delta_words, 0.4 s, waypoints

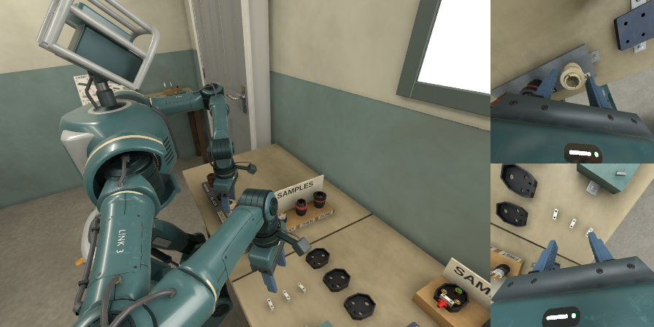R 35 518 335, 16 98 -7, -41 0 -91, 60. L -93 529 606, 0 100 0, -23 0 -97, 54. Base. Camera 598, -4 53 85, 100 8 0

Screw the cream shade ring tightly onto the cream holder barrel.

L up 13 tipaway 0 open 16 B500500500
